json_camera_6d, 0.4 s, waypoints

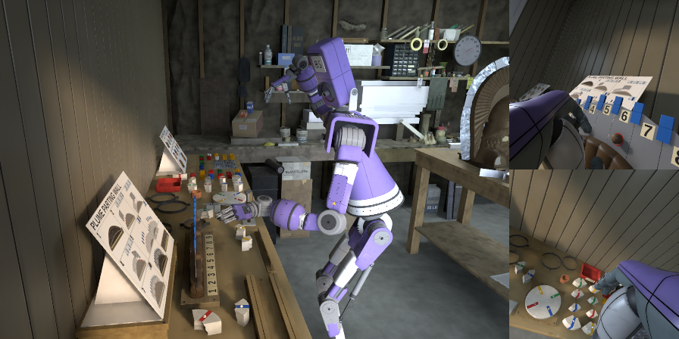R 123 -358 1936, -2 96 28, -100 -4 9, 96, tips 15 -12 123, 21 106 124, 4 106 125, -13 107 122. L -149 187 1409, -92 39 -8, 2 24 97, 22, tips 16 -21 107, 16 -73 108, 7 -43 74, -10 -40 66. Base. Camera 737, 1 -96 -28
{"right": {"position": [0.123, -0.358, 1.936], "rotation": [-0.097, 0.275, -0.957, -0.995, -0.041, 0.089], "gripper": 0.096, "thumb": [0.015, -0.012, 0.123], "index": [0.021, 0.106, 0.124], "middle": [0.004, 0.106, 0.125], "ring": [-0.013, 0.107, 0.122]}, "left": {"position": [-0.149, 0.187, 1.409], "rotation": [-0.400, -0.887, 0.231, 0.017, 0.245, 0.969], "gripper": 0.022, "thumb": [0.016, -0.021, 0.107], "index": [0.016, -0.073, 0.108], "middle": [0.007, -0.043, 0.074], "ring": [-0.010, -0.040, 0.066]}, "base": [0.000, 0.000, 0.000]}

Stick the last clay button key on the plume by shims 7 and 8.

{"right": {"position": [0.123, -0.358, 1.936], "rotation": [-0.097, 0.275, -0.956, -0.995, -0.042, 0.089], "gripper": 0.096, "thumb": [0.015, -0.012, 0.123], "index": [0.021, 0.106, 0.124], "middle": [0.004, 0.106, 0.125], "ring": [-0.013, 0.107, 0.122]}, "left": {"position": [-0.114, 0.177, 1.461], "rotation": [-0.320, -0.747, 0.582, 0.345, 0.480, 0.806], "gripper": 0.023, "thumb": [0.016, -0.021, 0.107], "index": [0.016, -0.073, 0.108], "middle": [0.007, -0.043, 0.074], "ring": [-0.010, -0.040, 0.065]}, "base": [0.000, 0.000, 0.000]}
